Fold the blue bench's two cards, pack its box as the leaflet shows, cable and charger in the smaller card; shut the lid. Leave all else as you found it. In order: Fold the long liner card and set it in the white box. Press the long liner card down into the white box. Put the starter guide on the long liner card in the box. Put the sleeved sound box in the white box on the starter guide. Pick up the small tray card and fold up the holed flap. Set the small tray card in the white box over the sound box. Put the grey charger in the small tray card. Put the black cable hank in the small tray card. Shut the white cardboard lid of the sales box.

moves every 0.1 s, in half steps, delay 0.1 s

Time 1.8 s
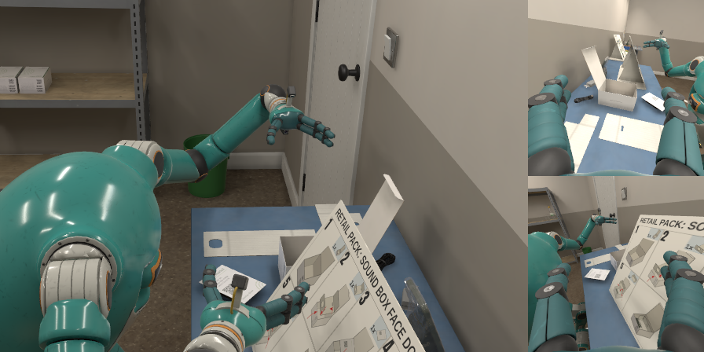C528 R505651444526510596596506473126t500425646i512574647m488574647e447707387 L530656594528509404404494472126t500575645i512426647m488426647e460702646

hold
R500496500 L500496500
R500486500e510494506 L500486500e502488498
R498474500e514486510 L498474500e502476498
R498464500e514474510 L498464500500500498500e500466498
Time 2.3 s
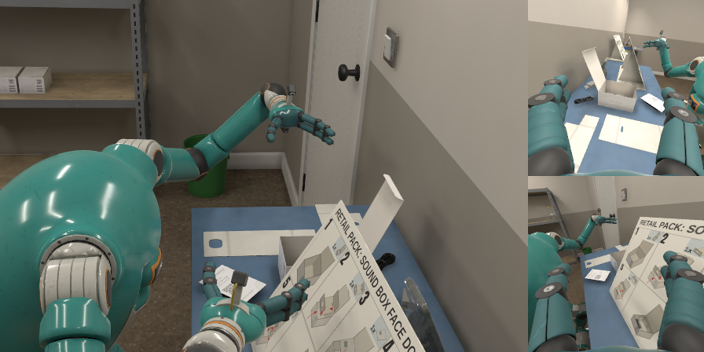C528 R505648444526510596596506473126t500425646i512574647m488574647e449705388 L530653594528509404404494472126t500575645i512426647m488426647e460699646

R498454500500500498500e514464508 L498454500e502458498
R500444500e516456506 L500444500e506450500
R500450500e512458506 L500448500e504452500
R500456500e508460506 L500454500e500456498
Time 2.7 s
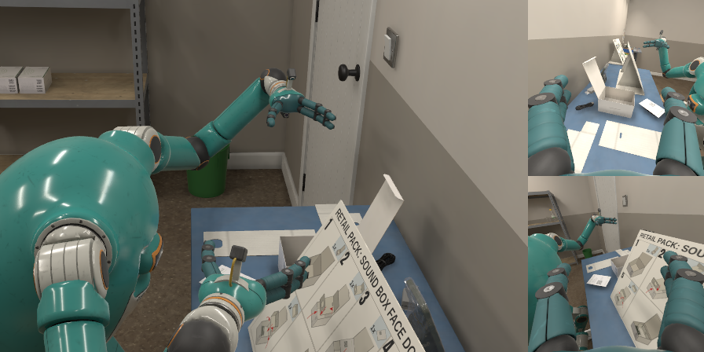C528 R505637444526510596596505473126t500425646i512574647m488574647e452696390 L530642594528509404404495472126t500575645i512426647m488426647e461689646

R498458500e504462506 L498458500e500458496
R498456500e502460506 L498456500e500458496
R500456500e502458506 L500456500500500498500e498456496
R500456498e502456506 L500456500e498454496
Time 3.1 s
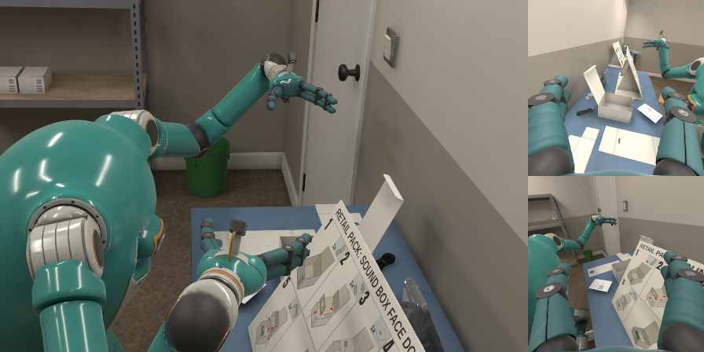C528 R504627444526510596596505473126t500425646i512574647m488574647e453687391 L530632594528509404404495472126t500575645i512426647m488426647e461680645

R498456498500500498500e500456508 L498454500e498454496
R498456500e498458508 L498456500e496454496
R498454500e500454508 L498454500e496452496
R500458500e498456508 L500458502e496454494
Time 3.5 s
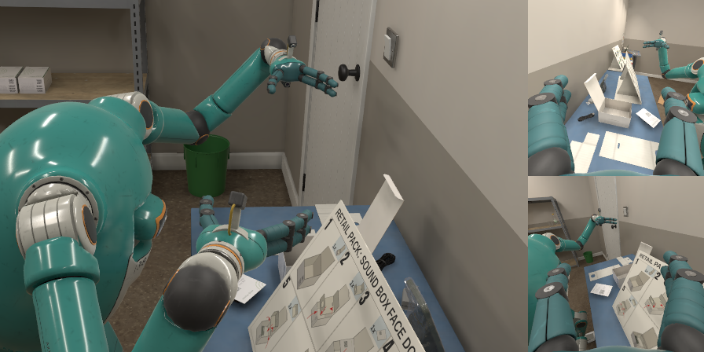C528 R504617444526509596596504473126t500425646i512574647m488574647e453678392 L529622594527508404404496472126t500575645i512426647m488426647e460670644

R500460500e496456510 L500460502e496454492
R500460500e494456510 L500460500e494454492
R500462500e492456510 L500462498e494454490
R502470500e488460512 L502472500e492458488
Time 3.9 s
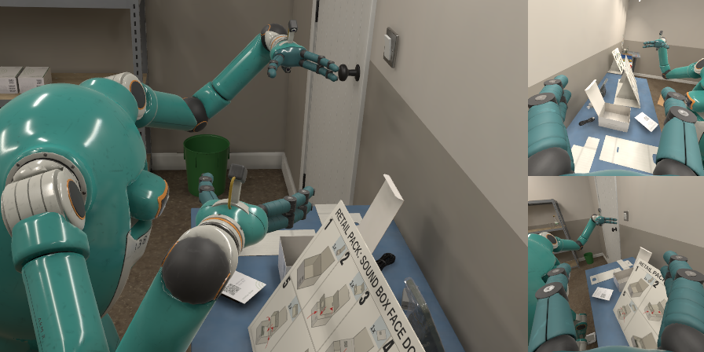C528 R504609444526510596596504473126t500425646i512574647m488574647e452668395 L529613594527508404404496472126t500575645i512426647m488426647e459660642

R504482500500502502500e484466516 L504484500500500502500e488464486
R508496500500502504500e486482510 L506498500500500504500e492480490
R506506500500500504500 L506508500
hold
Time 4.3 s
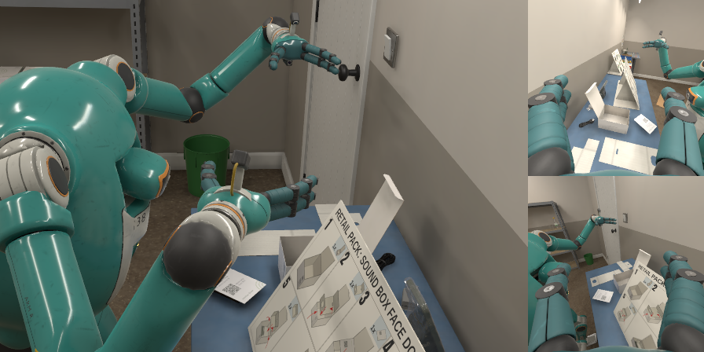C528 R505608444526510596596506473126t500425646i512574647m488574647e449664397 L530613594527509404404494472126t500575645i512426647m488426647e458656640

hold
hold
hold
E492504
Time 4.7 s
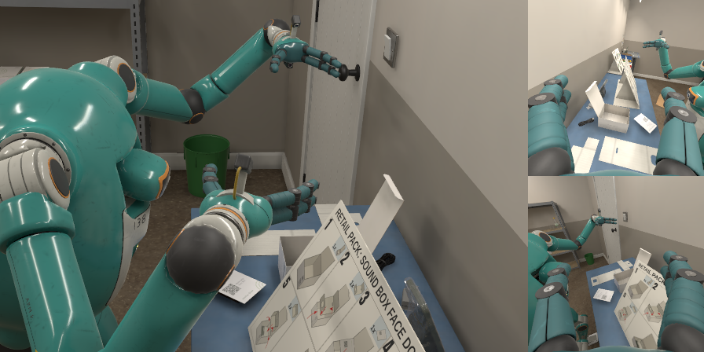C528 R505607444526510596596506473126t500425646i512574647m488574647e450664397 L530613594527509404404494472126t500575645i512426647m488426647e458655640

E472514
E449526
E438531
L500498500 E450526
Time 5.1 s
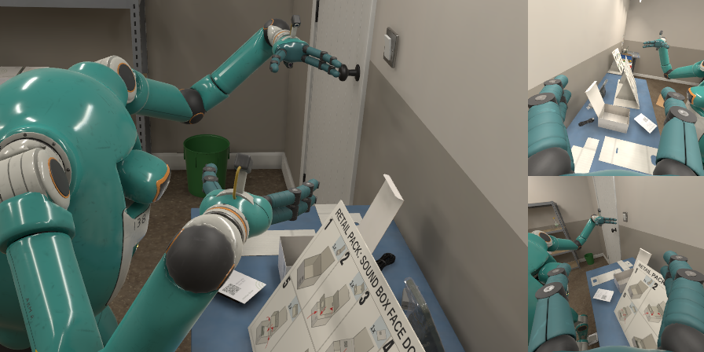C528 R505607444526510596596506473126t500425646i512574647m488574647e450664397 L530613594527509404404494472126t500575645i512426647m488426647e458655640

R500498500
hold
hold
hold
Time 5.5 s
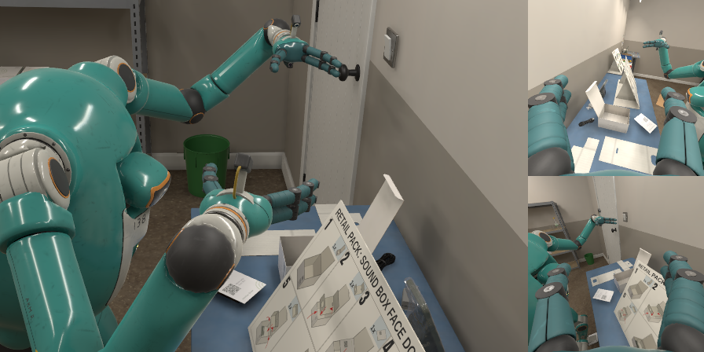C528 R505607444526510596596506473126t500425646i512574647m488574647e450664397 L530613594527509404404494472126t500575645i512426647m488426647e458655640

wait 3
E512502
E537507
E571514
E602520
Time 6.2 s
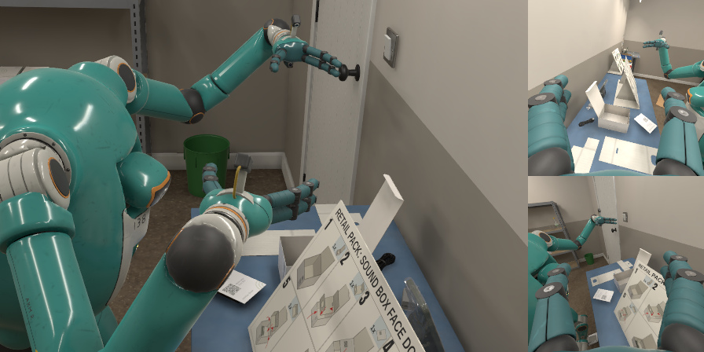C528 R505607444526510596596506473126t500425646i512574647m488574647e450664397 L530612594527509404404494472126t500575645i512426647m488426647e458655640

E620523
E620523
E601520
E568514
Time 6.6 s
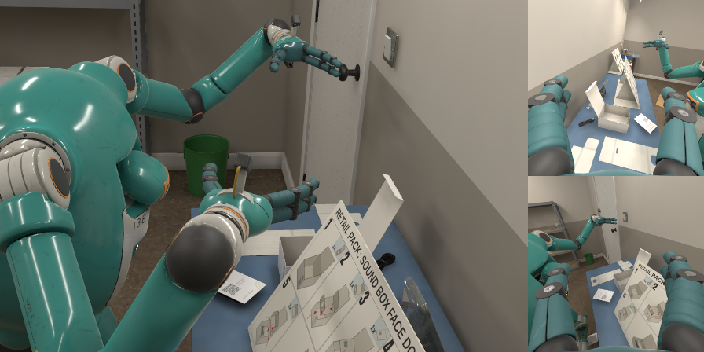C528 R505607444526510596596506473126t500425646i512574647m488574647e450664397 L530612594527509404404494472126t500575645i512426647m488426647e458655640

hold
hold
hold
hold
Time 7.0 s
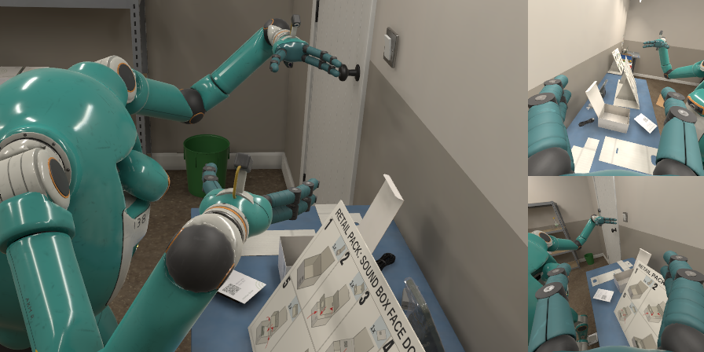C528 R505607444526510596596506473126t500425646i512574647m488574647e450664397 L530612594527509404404494472126t500575645i512426647m488426647e458655640

hold
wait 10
R500504504498500504500t500501500i500499500m500499500
R501510512496502504500t500510500i500490500m500490500
R502512514496502504500t500512500i500488500m500488500
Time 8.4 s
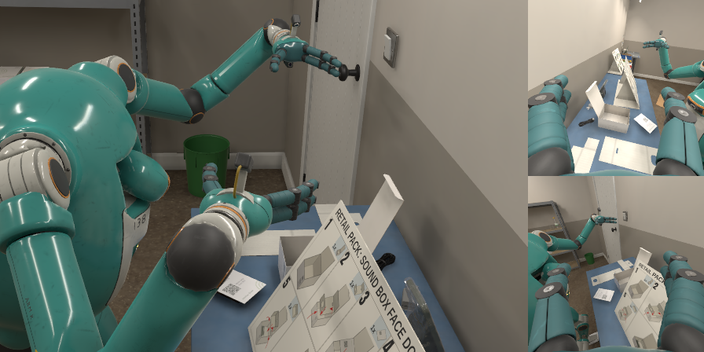C528 R505608445527512596596507472126t500428646i512571647m488571647e449664397 L530612594527509404404494472126t500575645i512426647m488426647e458655640

R502512514496500504500t500511499i500489499m500489499
R500512513496500504500t500508499i500490499m500490499
R500512513497502505500t500506500i500489500m500489500
R500512513497502505500t500506500i500488500m500488500
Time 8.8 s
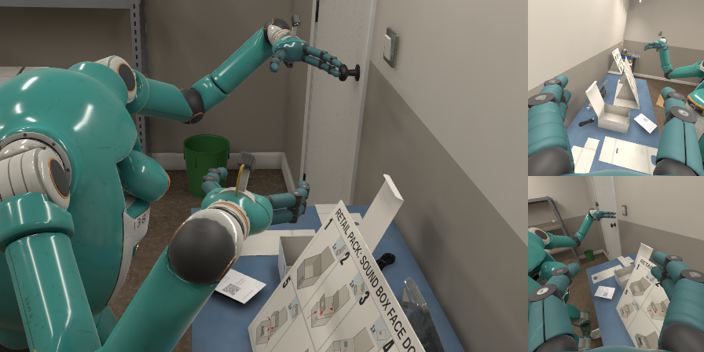C528 R505611448527516595595510471098t500441645i512556646m488556646e449664396 L530612594527509404404494472126t500575645i512426647m488426647e458655640

R502512514496500504500t500506500i500488499m500488499
R502512514496500504500t500507500i500488495m500488495
R502512514495502506500t500508500i500488490m500488490
R500512513496502507500t500509500i500487486m500487486
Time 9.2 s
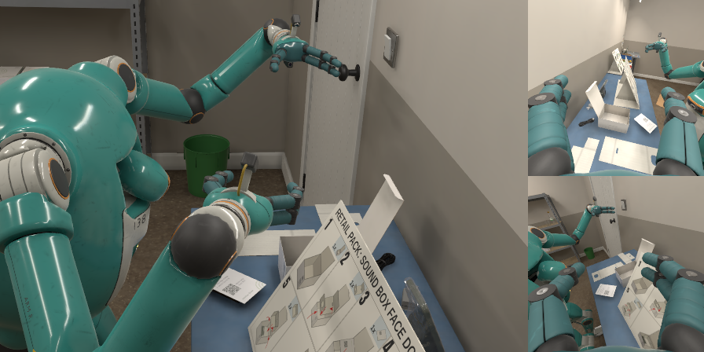C528 R506614451527520594595513470074t500449646i512540642m488540642e448664396 L530612594527509404404494472126t500575645i512426647m488426647e458655640

R500512513497500505500t500509497i500489489m500489489
R500512513496500504500t500509492i500497493m500497493
R502512514496502504500t500509489i500497498m500497498
R502510514496502504500t500512487
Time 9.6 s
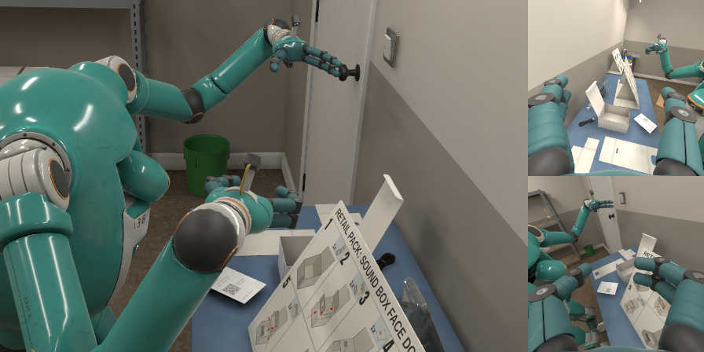C528 R506616454527524593594516469053t500461639i512531631m488531631e448664396 L530612594527509404404494472126t500575645i512426647m488426647e458655640

R502512514496502504500t500510496i500496499m500496499
R500510513496500504500t500498502i500499500m500499500
R501512512497500505500t500499499
R503512513497502505500t500501495
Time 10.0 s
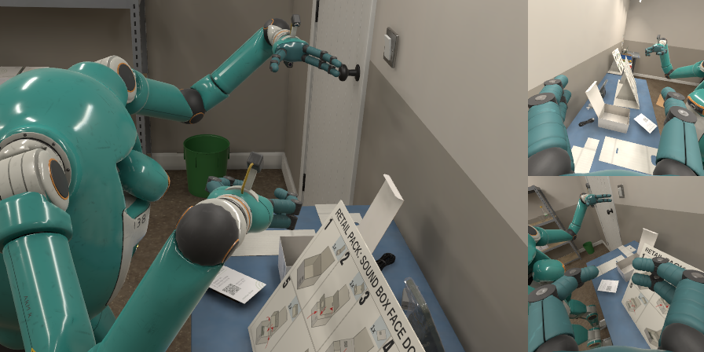C528 R506619457526527593593518468046t500466635i512528631m488528631e448664396 L530612594527509404404494472126t500575645i512426647m488426647e458655640

R502512514495502506500t500504495
R500512513495500506500t500503499i500497499m500497499
R500512513496500504500t500507499i500493498m500493498
R502512514497502505500t500501500i500501500m500501500
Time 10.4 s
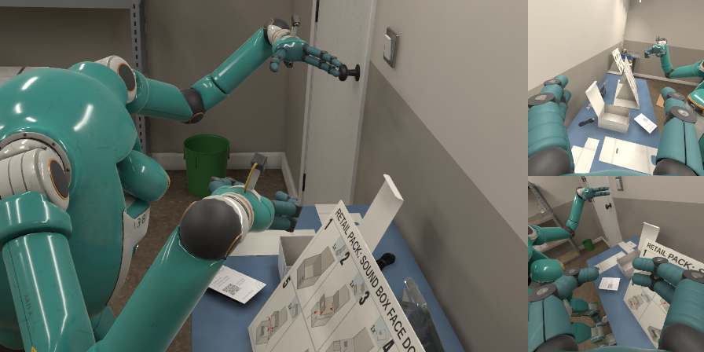C528 R506622460526531591592521467038t500471630i512526630m488526630e448663395 L530612594527509404404494472126t500575645i512426647m488426647e458655640

R502512514497502505500
R500512513496500504500t500497500
R500510513496500504500
R500506509
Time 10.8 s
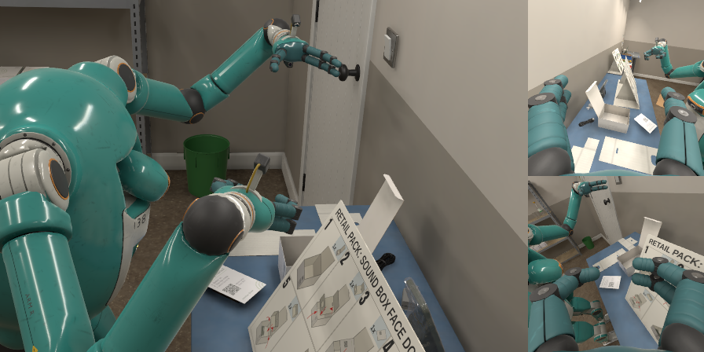C528 R506624463525535590591524466042t500470630i512529631m488529631e448663395 L530612594527509404404494472126t500575645i512426647m488426647e458655640

hold
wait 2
R502506505498502504500
R501510512497502505500
R503514517496500504500
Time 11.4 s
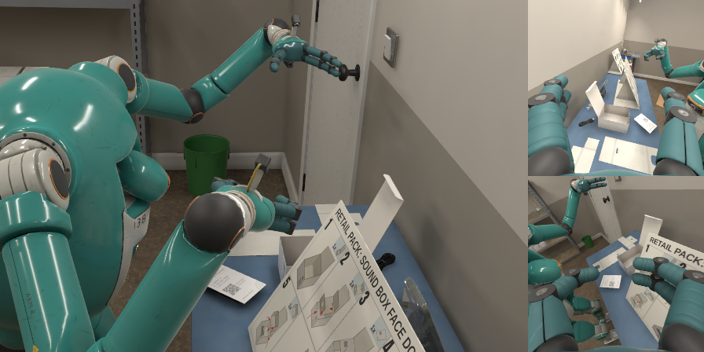C528 R507625464525536590590525465042t500470630i512529631m488529631e448663395 L530612594527509404404494472126t500575645i512426647m488426647e458655640

R504518524496500504500
R507524535493504510500
R509532549488506514500
R513540564481510520500
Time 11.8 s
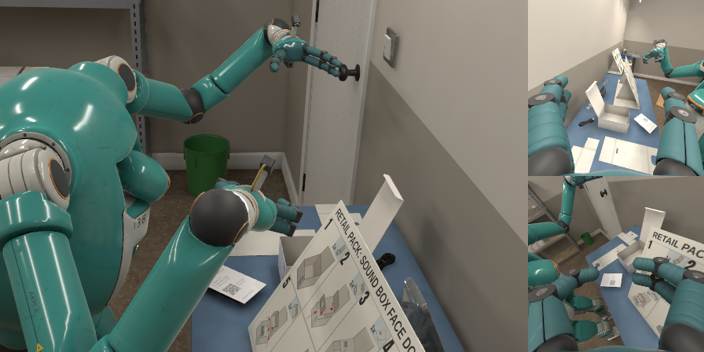C528 R508630470524542587588528462042t500470630i512529631m488529631e451661395 L530612594527509404404494472126t500575645i512426647m488426647e458655640

R516546577477514524500e553468511
R516554588475514528500
R516560595476514531500
R507562595474516530500
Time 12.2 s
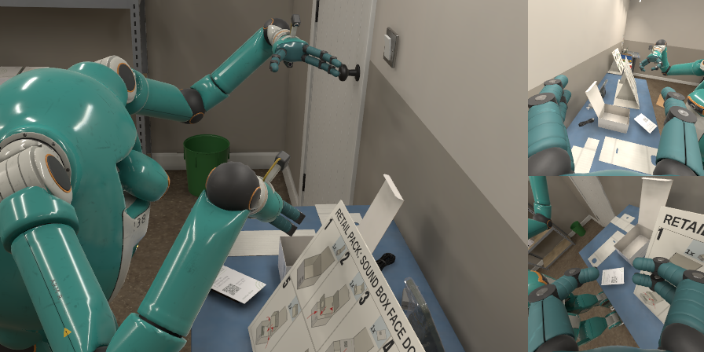C528 R511642487522561576578536449042t500470630i512529631m488529631e464654400 L530612594527509404404494472126t500575645i512426647m488426647e458655640

R495562591473518527500e576484562
R479562588472520524500e572492571
R466562586473522522500e567496578
R457566583473522522500e561500588
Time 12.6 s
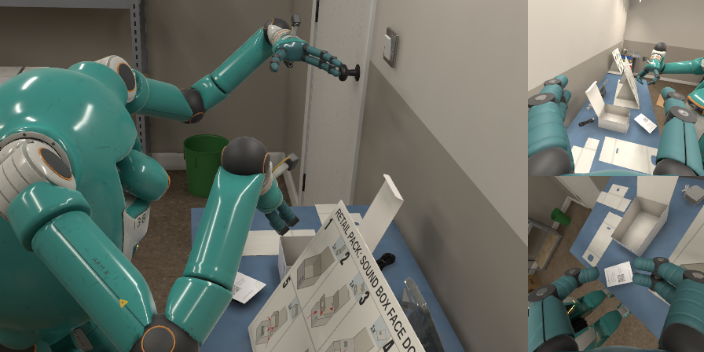C528 R508656506518578559562538432042t500470630i512529631m488529631e480652415 L530612594527509404404494472126t500575645i512426647m488426647e458655640

R450564582473522522500
R449564580473522522500
R448568582473522522500
R450570582472522520500e536488612
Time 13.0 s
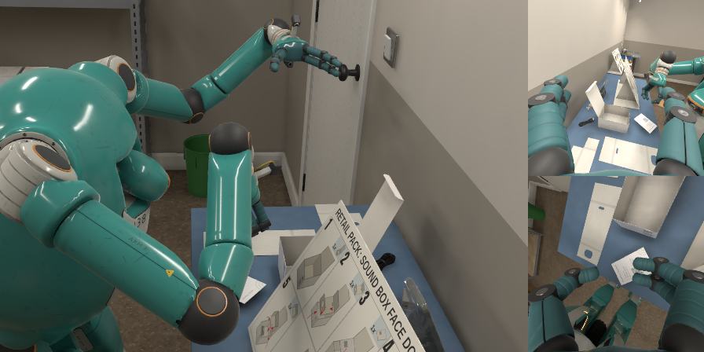C528 R498670523512591540544531416042t500470630i512529631m488529631e490653437 L530612594527509404404494472126t500575645i512426647m488426647e458655640

R454572584471524517500e536470612
R459572582471524514500e523472616
R462574582471524514500e506488623
R461574583471526514500e495484627
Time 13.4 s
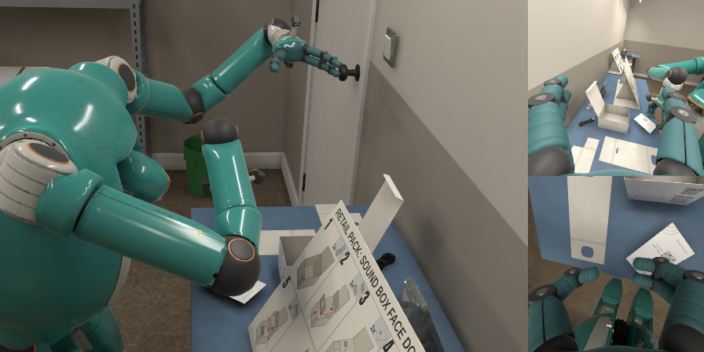C528 R488686540506598516525515404042t500470630i512529631m488529631e495648463 L530612594527509404404494472126t500575645i512426647m488426647e458655640

R465572576471524513500e484492617
R479544547483514507500
R492516516
hold
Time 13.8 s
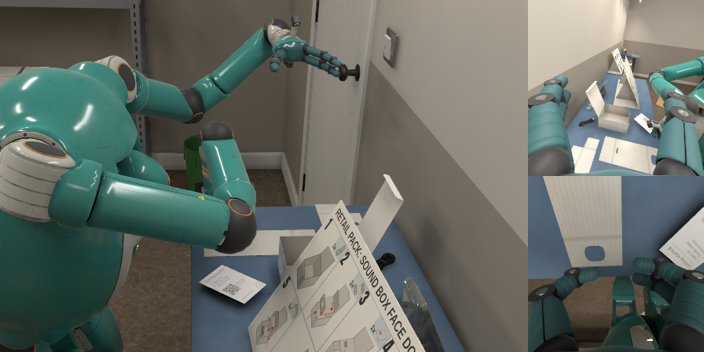C528 R483699553500600499511499401042t500470630i512529631m488529631e493647479 L530613594527509404404494472126t500575645i512426647m488426647e458655640

hold
R500524500
R500548500
R500554500
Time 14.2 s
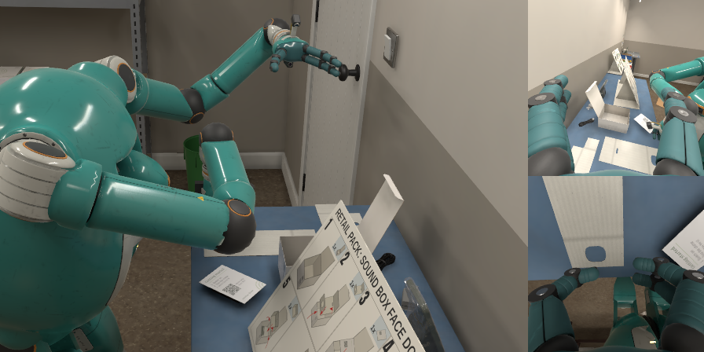C528 R482702552500600500511500401042t500470630i512529631m488529631e492649479 L530612594527509404404494472126t500575645i512426647m488426647e458655640

R500548500
R500536500
R500524500
R500512500
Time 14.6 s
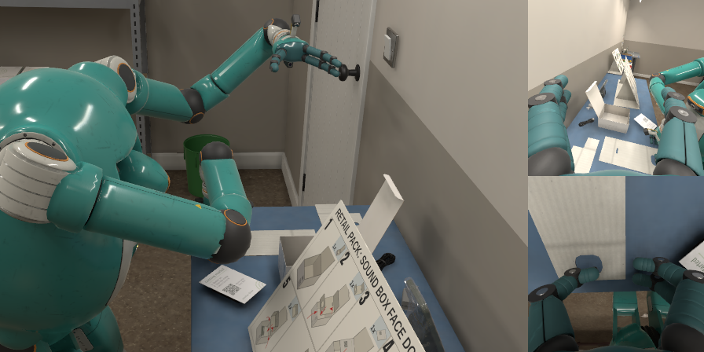C528 R483711552500600500511500401042t500470630i512529631m488529631e490653478 L530612594527509404404494472126t500575645i512426647m488426647e458655640

R500504500
hold
hold
R500502500
R500506500
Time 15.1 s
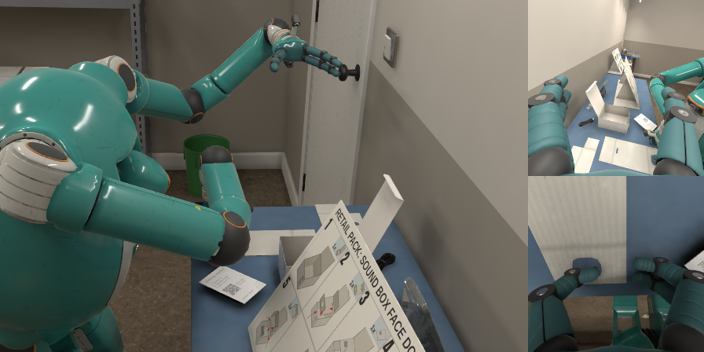C528 R483712552500600500511500401042t500470630i512529631m488529631e490653478 L530612594527509404404494472126t500575645i512426647m488426647e458655640

hold
hold
Rt500507499i500496500m500496500
Rt500513499i500488500m500488500
Rt500512500
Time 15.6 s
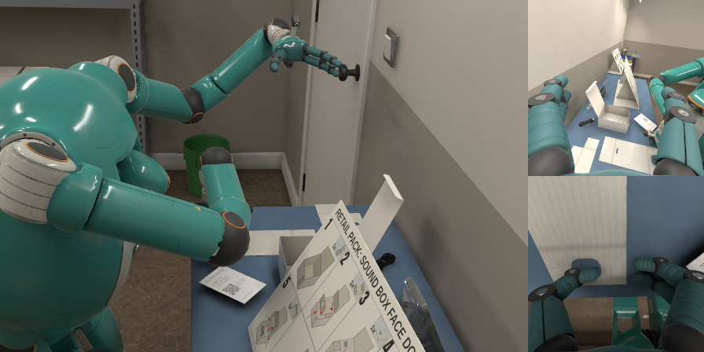C528 R483713552500600500511500401037t500473629i512527630m488527630e490653478 L530612594527509404404494472126t500575645i512426647m488426647e458655640

Rt500500499i500500499m500500499
Rt500502498i500499498m500498498
Rt500508495i500494496m500494496
Rt500513494i500490496m500490496
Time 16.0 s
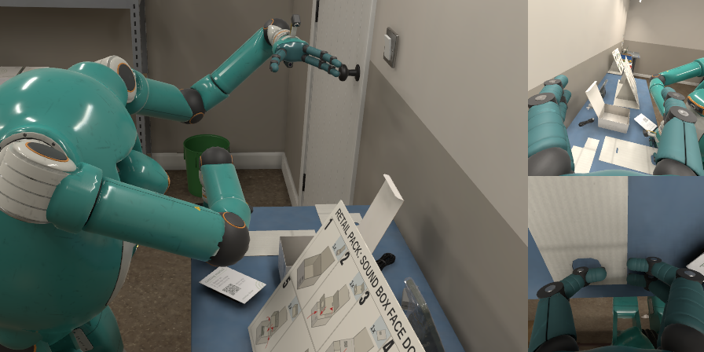C528 R482713552500600500511500401024t500480628i512521629m488521629e490653478 L530612594527509404404494472126t500575645i512426647m488426647e458655640

Ri500491497m500491497
Rt500494504i500502503m500503503
Rt500497504i500501503m500501503
Rt500493506i500504504m500504504
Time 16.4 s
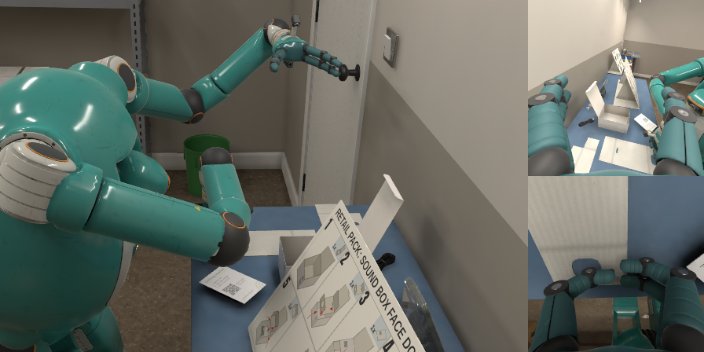C528 R482713552500600500511500401011t500487626i512514628m488514628e490653478 L530612594527509404404494472126t500575645i512426647m488426647e458655640

Ri500501502m500501502
hold
Rt500499500
Rt500499500i500501501
Rt500495500i500505501m500505501
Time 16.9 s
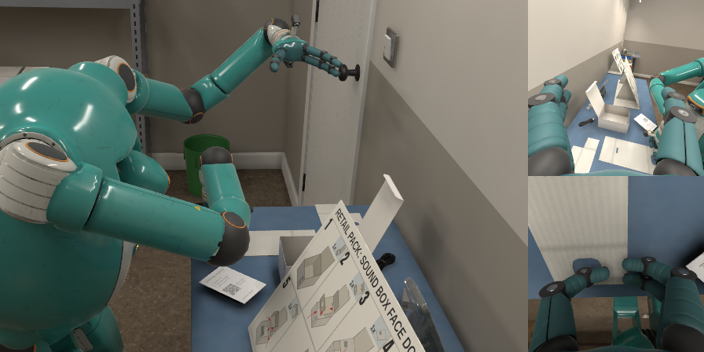C528 R483713553500600500511500401016t500483629i512516630m488516630e490653478 L530612594527509404404494472126t500575645i512426647m488426647e458655640

Rt500487501i500515501m500515501
Rt500488500i500518501m500518501
Rt500491500i500517500m500517500
Rt500494501i500506500m500506500
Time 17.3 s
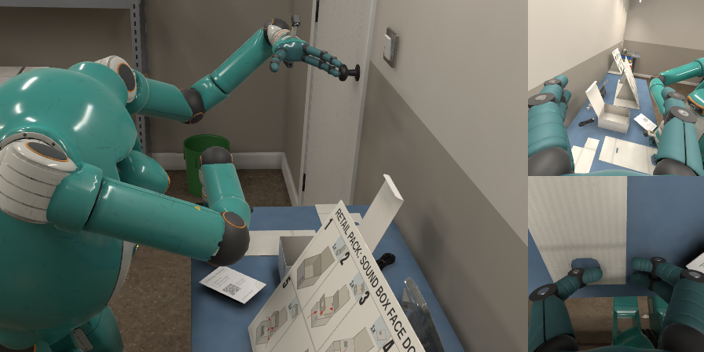C528 R482713553500600500511500401042t500471629i512531631m488531631e490653478 L530612594527509404404494472126t500575645i512426647m488426647e458655640

Rt500497500m500501500
Rt500499500i500498500m500498500
Rt500501500
R500498500i500498500m500498500
R500480500i500498501m500497501
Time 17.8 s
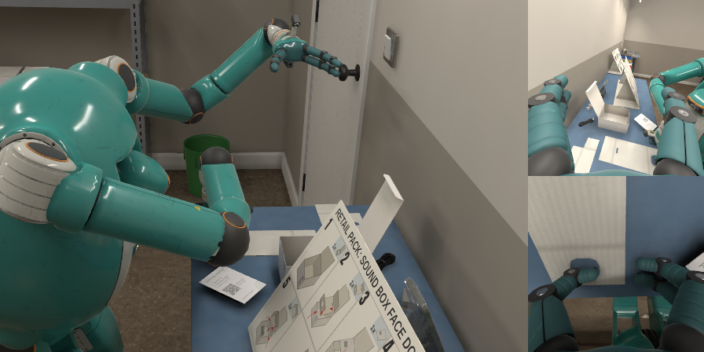C528 R482713552500600500511500401045t500469630i512531630m488531630e490653478 L530612594527509404404494472126t500575645i512426647m488426647e458655640

R500460500i500498501
R500448500i500498500m500499500
R500448500
R500450500
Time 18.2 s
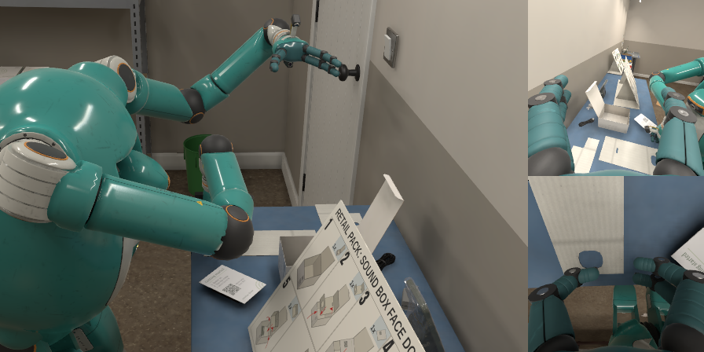C528 R483703552500600500511500401043t500470630i512529631m488529631e492649478 L530612594527509404404494472126t500575645i512426647m488426647e458655640

R500454500
R500470500
hold
hold
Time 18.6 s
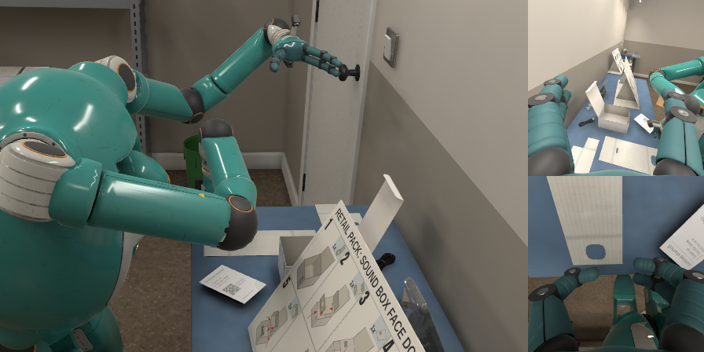C528 R483696552500600500511500401043t500470630i512529631m488529631e494645479 L530612594527509404404494472126t500575645i512426647m488426647e458655640

hold
B500500505
B500500519
B500499535
B500499543
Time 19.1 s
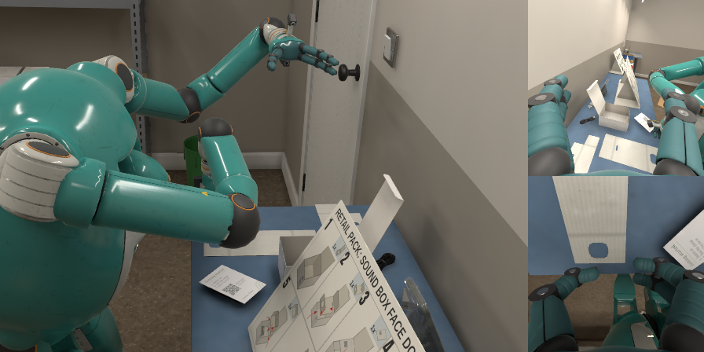C528 R481696556500600500516500401043t500470630i512529631m488529631e495645483 L526612600532509406406494467126t500575645i512426647m488426647e452655643

B500499537
B500500522
hold
hold
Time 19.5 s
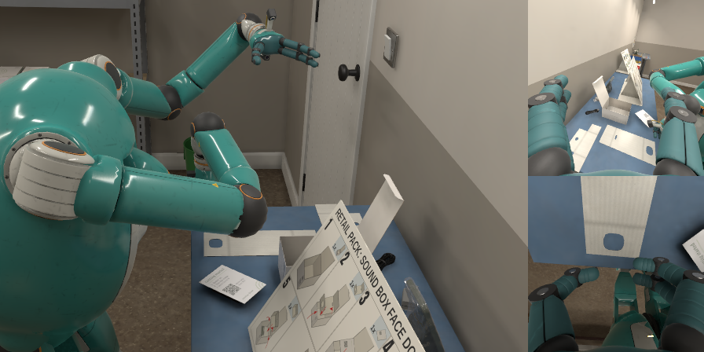C528 R477696561500600500523500403043t500470630i512529631m488529631e498645489 L520612608539509408408494460126t500575645i512426647m488426647e442655645

hold
hold
hold
hold
R520512470500516500500
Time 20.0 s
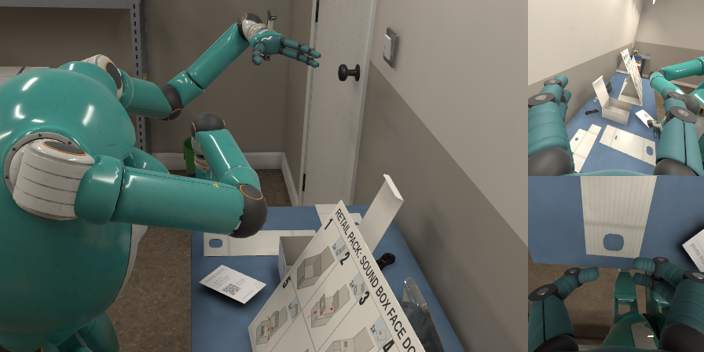C528 R478696561500600500523500403043t500470630i512529631m488529631e498645489 L520612608539509408408494460126t500575645i512426647m488426647e442655645

R536522445500530500500
R529518457500522500500
R510506485500508500500
hold
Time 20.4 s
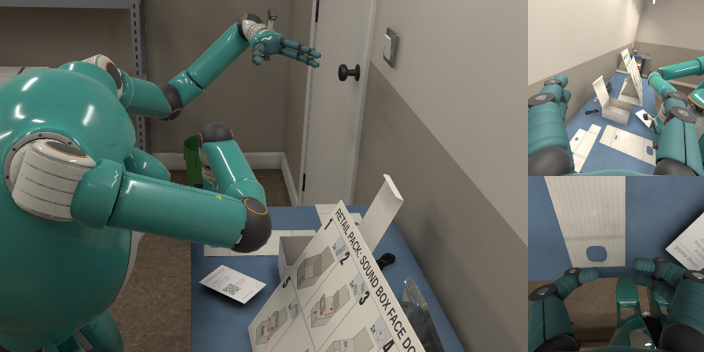C528 R483700553500600500509500400042t500470630i512529631m488529631e500648480 L520612608539509408408494460126t500575645i512426647m488426647e442655645

hold
R500524500
R500546500
R499554502
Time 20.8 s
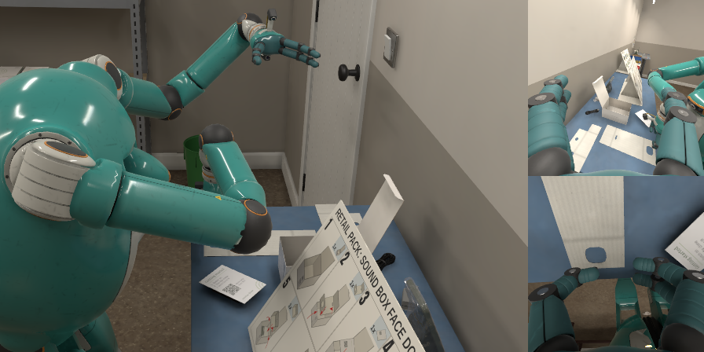C528 R483703553500600500509500400042t500470630i512529631m488529631e499650480 L520612608539509408408494460126t500575645i512426647m488426647e442655645

R499546502
R500534500
R500524500
R500512500
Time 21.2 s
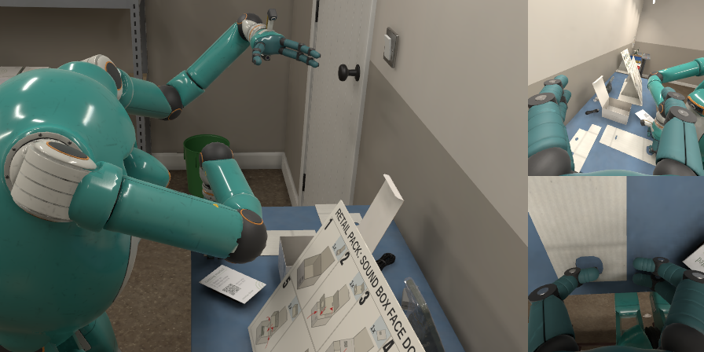C528 R483712553500600500509500400042t500470630i512529631m488529631e497653480 L520612608539509408408494460126t500575645i512426647m488426647e442655645

R500504500
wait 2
R500504500
R500506500
R500506500m500500501
hold
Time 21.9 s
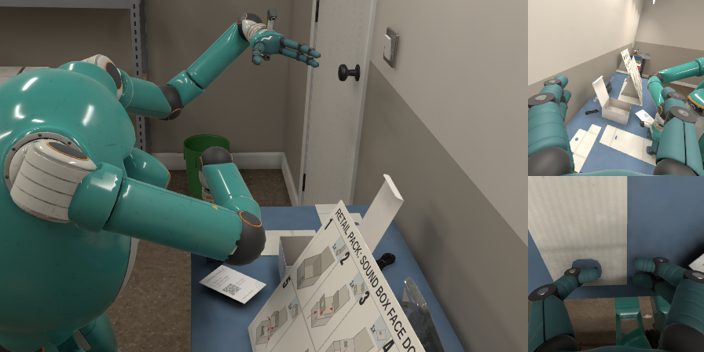C528 R483713553500600500509500400042t500470630i512528630m488529630e497654480 L520612608539509408408494460126t500575645i512426647m488426647e442655645

Ri500501501m500500501
hold
Rt500505500i500497501m500496501
R500506500t500512500i500489501m500489501
R502508501t500512500m500489501
Rt500502500i500499501m500499501
R500508500t500502498i500498499m500498499
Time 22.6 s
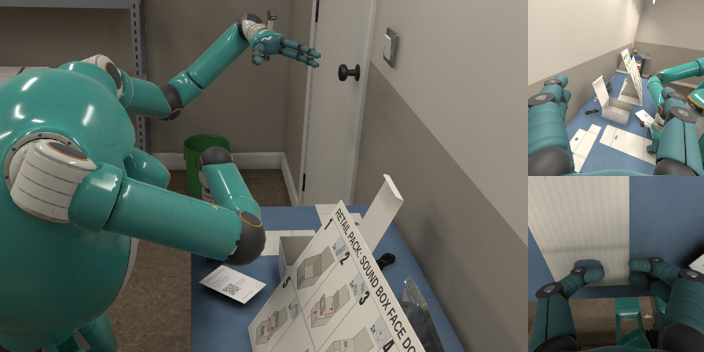C528 R483713553500600500509500400028t500477630i512522631m488523631e497654480 L520612608539509408408494460126t500575645i512426647m488426647e442655645

Rt500507494i500494496m500493496
Rt500511494i500491496m500490496
R500504500t500511494
R500492500t500513494i500489497m500489497
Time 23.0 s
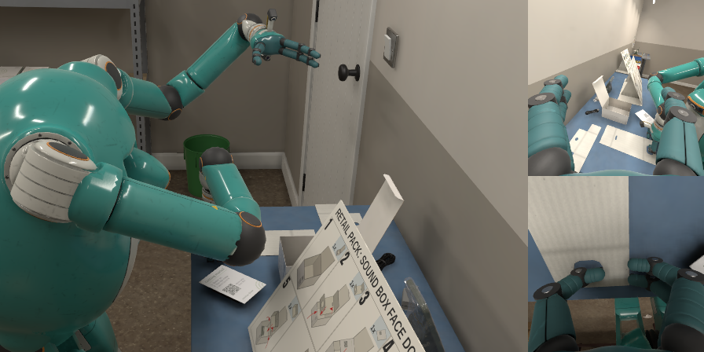C528 R483713553500600500509500400028t500477629i512522629m488523629e497654480 L520612608539509408408494460126t500575645i512426647m488426647e442655645

R500476500
R501448498t500512494i500490496
R502426494t500509496i500492497m500491497
R500410486
